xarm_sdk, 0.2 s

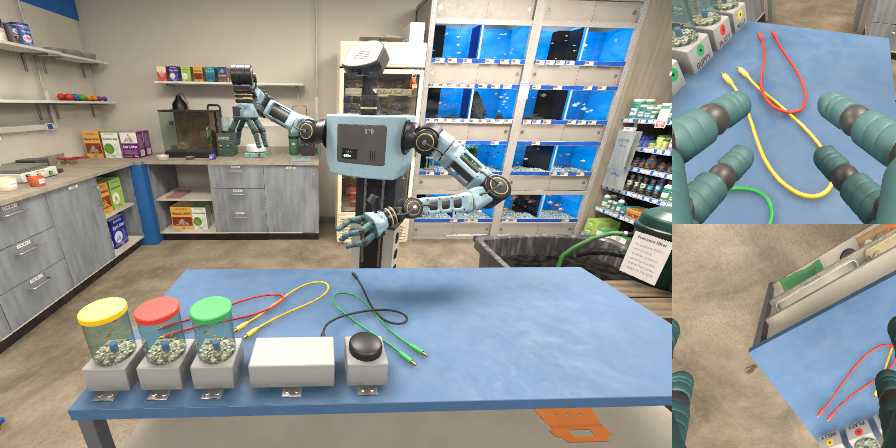R 337 -345 1282, 0 0 -100, 0 100 0, 112, tips 19 -66 131, 19 66 131, -19 66 131, -19 -66 131. L 437 101 1046, 69 -65 -32, -69 -72 -1, 36, tips 19 26 131, 19 -26 131, -19 -27 132, -19 27 132. Base. Camera 1211 473 1411, -83 -43 -35, -47 88 1
right.set_servo_cartesian([336.7, -344.9, 1281.5, 179.8, -0.1, 180.0])
right.set_gripper_position(850)
right.move_thumb(18.6, -65.9, 131.1)
right.move_index(18.6, 65.7, 131.2)
right.move_middle(-18.6, 65.7, 131.2)
right.move_ring(-18.6, -65.8, 131.2)
left.set_servo_cartesian([436.6, 101.2, 1045.8, -177.7, -71.4, -45.9])
left.set_gripper_position(274)
left.move_thumb(18.6, 26.2, 131.2)
left.move_index(18.6, -26.0, 131.1)
left.move_middle(-18.6, -26.6, 131.5)
left.move_ring(-18.6, 26.7, 131.6)
base.move(0.0, 0.0, 0.0)

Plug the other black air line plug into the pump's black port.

right.set_servo_cartesian([336.9, -345.1, 1281.4, 179.8, -0.1, 180.0])
right.move_thumb(18.6, -65.8, 131.2)
right.move_ring(-18.6, -65.7, 131.2)
left.set_servo_cartesian([424.4, 105.5, 1034.2, -179.3, -71.1, -53.4])
left.set_gripper_position(273)
left.move_index(18.6, -25.4, 131.1)
left.move_middle(-18.6, -26.4, 131.4)
left.move_ring(-18.6, 26.4, 131.5)
